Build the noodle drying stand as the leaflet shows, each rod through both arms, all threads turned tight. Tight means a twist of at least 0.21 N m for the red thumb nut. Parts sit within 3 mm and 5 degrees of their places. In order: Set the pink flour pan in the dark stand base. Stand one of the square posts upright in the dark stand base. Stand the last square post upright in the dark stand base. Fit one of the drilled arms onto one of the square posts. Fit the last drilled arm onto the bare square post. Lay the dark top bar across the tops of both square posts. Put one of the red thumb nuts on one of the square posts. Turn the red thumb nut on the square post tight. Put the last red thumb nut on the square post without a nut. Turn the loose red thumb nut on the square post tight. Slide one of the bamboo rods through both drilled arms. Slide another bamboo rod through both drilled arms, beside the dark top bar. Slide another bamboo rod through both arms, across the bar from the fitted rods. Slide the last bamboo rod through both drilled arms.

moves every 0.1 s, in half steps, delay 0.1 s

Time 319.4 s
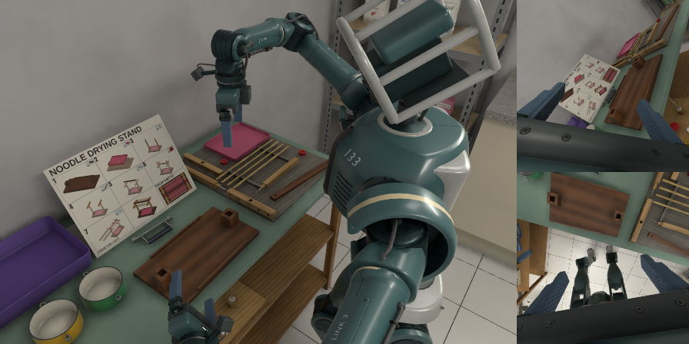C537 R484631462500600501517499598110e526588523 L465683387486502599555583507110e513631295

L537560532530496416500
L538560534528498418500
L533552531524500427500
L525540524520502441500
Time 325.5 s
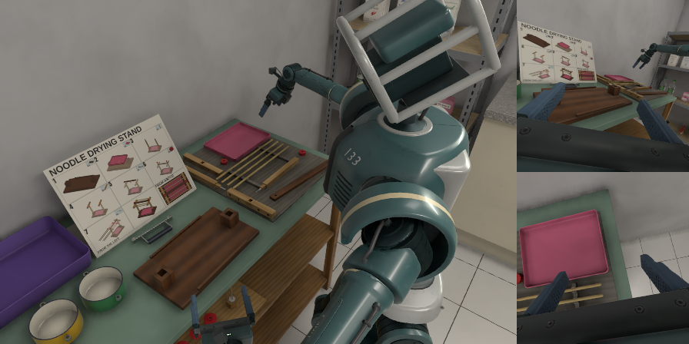C537 R514700618464588531562498578110e581652543 L475701397478486597597504523110e506647306

hold
hold
hold
R504524499502502499460
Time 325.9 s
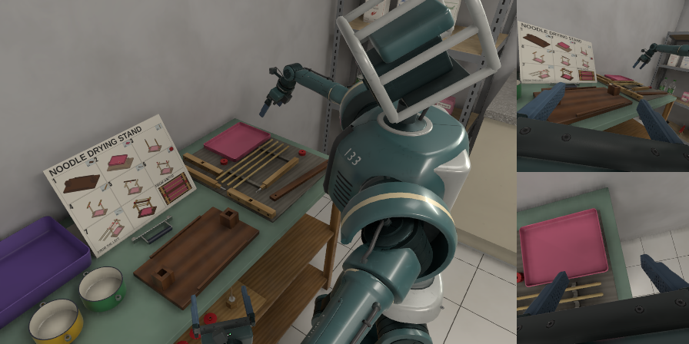C537 R514700618464588530562499578110e581652543 L475701397478486597597504523110e506647306

R507548496502502499460
R507568494500500500460
R504568499500498500460
R497560503500498500460
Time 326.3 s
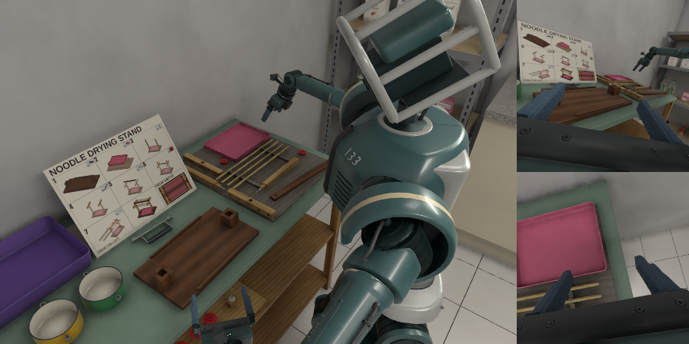C537 R516709617464588531563499578090e581656541 L475701397478486597597504523110e506647306

R489542507500500500460
R491520506500500500462
hold
R500500500
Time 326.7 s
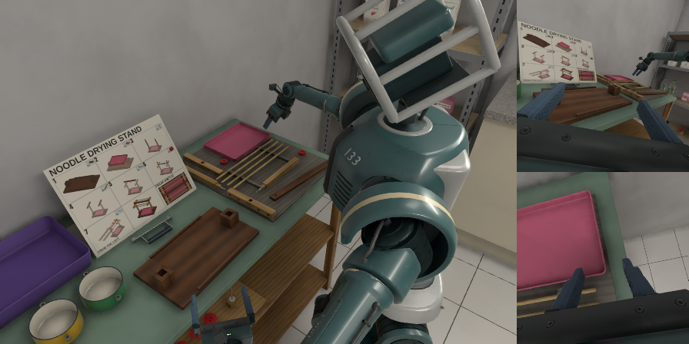C537 R514718618464588530562499578054e576659540 L475701397478486597597504523110e506647306

hold
R498504501
R497522503499500498500
R493540506
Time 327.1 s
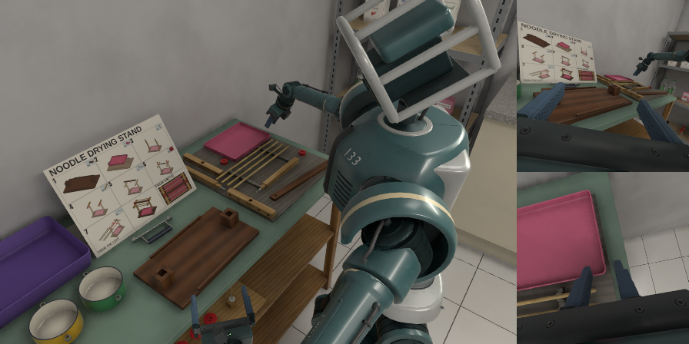C537 R514718618464588530562499578034e576659540 L475701397478486597597504523110e506647306

R490546509
R488542511
R489534513
R490528509
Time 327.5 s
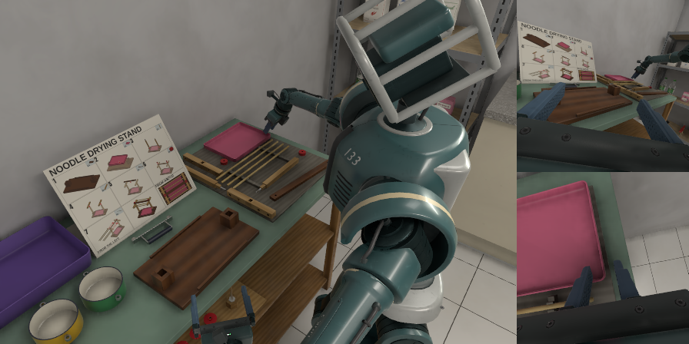C537 R512727619464589530562499579034e567659539 L475701397478486597597504523110e506647306

R492520508
R495514505
R496508501
R499504498
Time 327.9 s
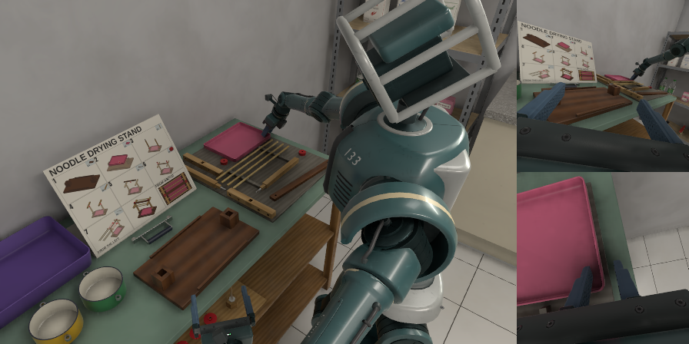C537 R510731621464589530562499579034e554654539 L475701397478486597597504523110e506647306

hold
R500502500499500498466
hold
hold
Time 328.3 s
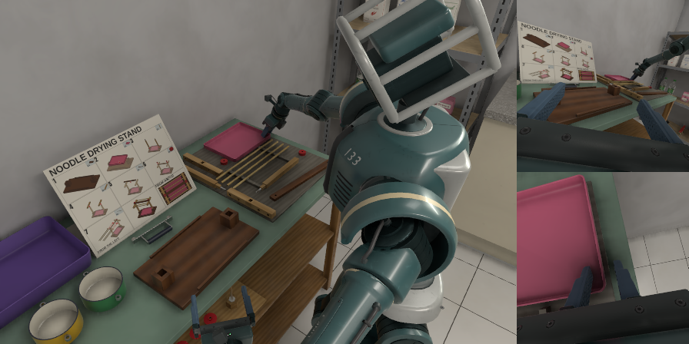C537 R510731621465589530562498579034e553653539 L475701397478486597597504523110e506647306

hold
hold
hold
hold
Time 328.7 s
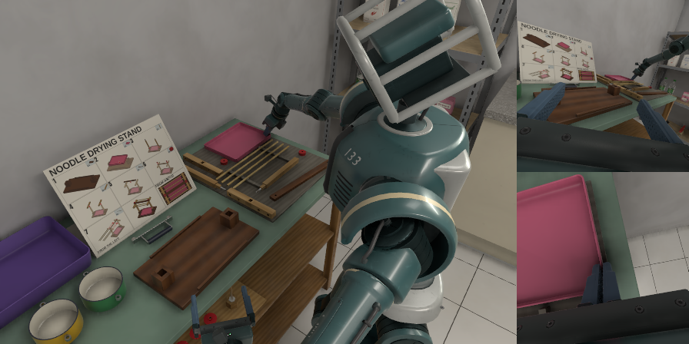C537 R510731621465589529562498579003e553653540 L475701397478486597597504523110e506647306

hold
R501484502
R500468500
R499458498
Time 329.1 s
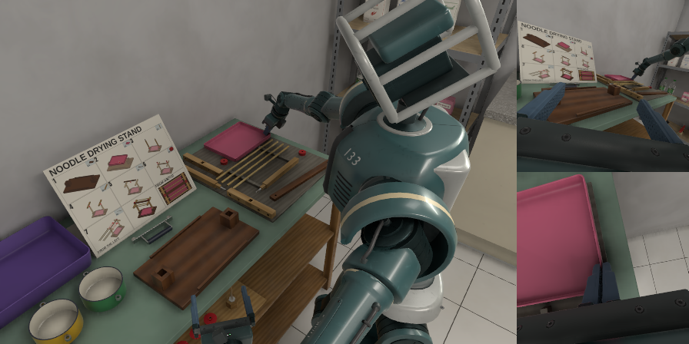C537 R510730621466589530562498579002e555654539 L475701397478486597597504523110e506647306

R497452488496500501500
R491440467492500500500
R486430438485498498500
R481426412480496495500
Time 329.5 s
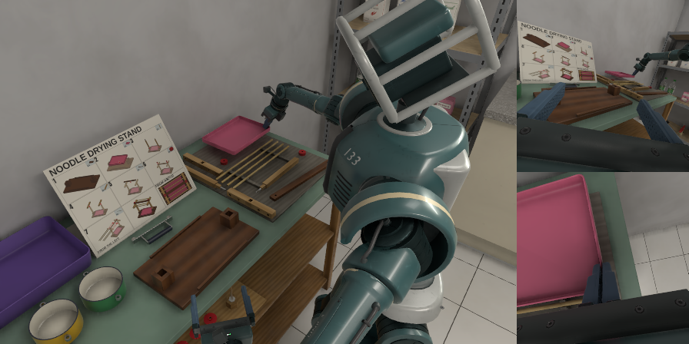C537 R509719616467590527562500578002e567658540 L475701397478486597597504523110e506647306

R478430394478496495500
R476436384478498495500
R475442382478498495500
R475448380481498497500e523498500
